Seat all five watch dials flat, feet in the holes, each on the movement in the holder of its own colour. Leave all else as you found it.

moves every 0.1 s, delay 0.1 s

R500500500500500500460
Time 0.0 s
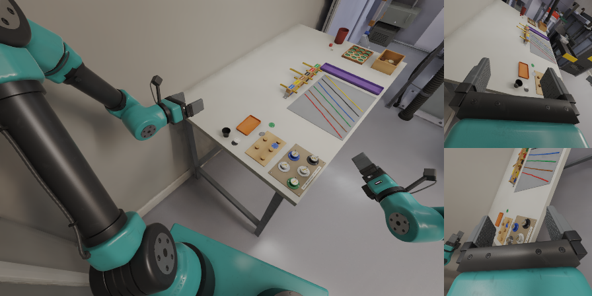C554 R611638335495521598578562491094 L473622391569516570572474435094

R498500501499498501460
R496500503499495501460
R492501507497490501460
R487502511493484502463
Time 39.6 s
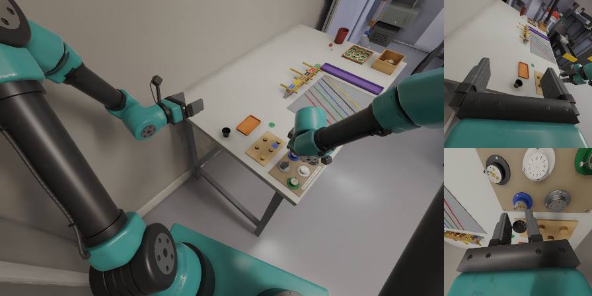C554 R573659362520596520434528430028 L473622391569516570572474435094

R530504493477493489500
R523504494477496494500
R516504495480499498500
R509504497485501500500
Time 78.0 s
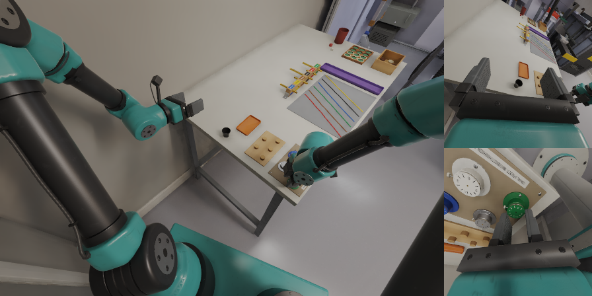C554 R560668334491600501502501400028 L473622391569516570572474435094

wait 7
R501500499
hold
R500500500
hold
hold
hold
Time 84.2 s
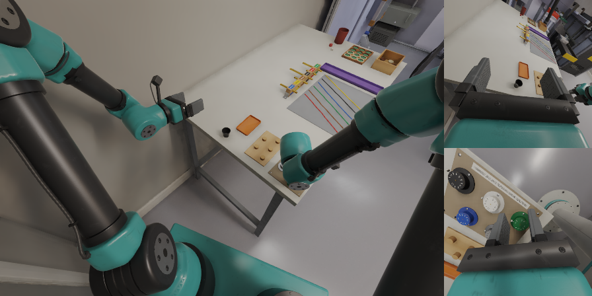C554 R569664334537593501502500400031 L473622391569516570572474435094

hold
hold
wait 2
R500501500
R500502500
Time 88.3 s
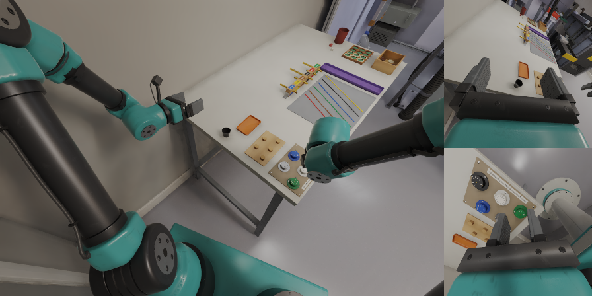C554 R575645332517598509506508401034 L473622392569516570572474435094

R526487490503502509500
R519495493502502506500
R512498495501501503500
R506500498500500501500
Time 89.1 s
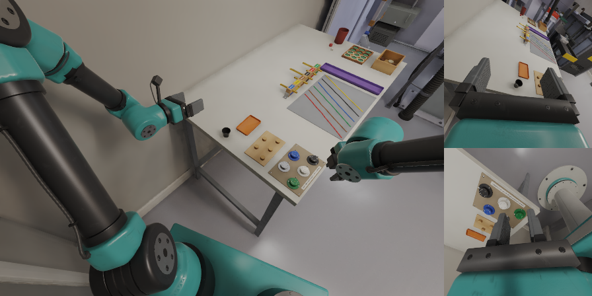C554 R585640328505599514503514401034 L473622391569516570572474435094

hold
hold
hold
hold
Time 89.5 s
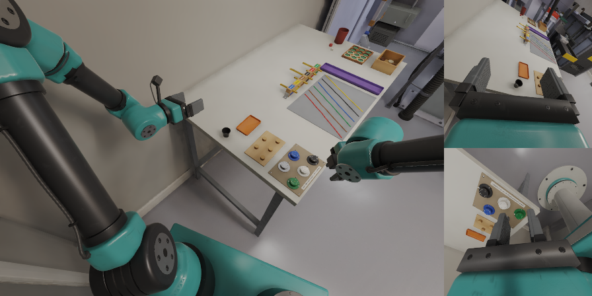C554 R585640328505599514503514401034 L473622391569516570572474435094

hold
hold
hold
hold
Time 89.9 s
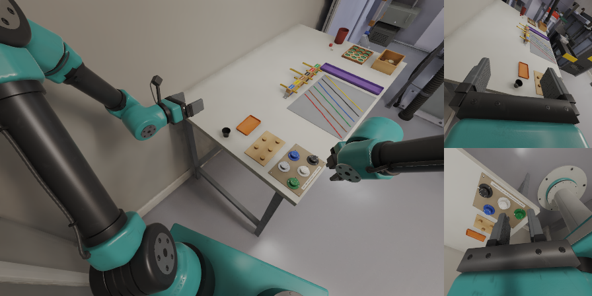C554 R585640328505599514503514401034 L473622391569516570572474435094

done
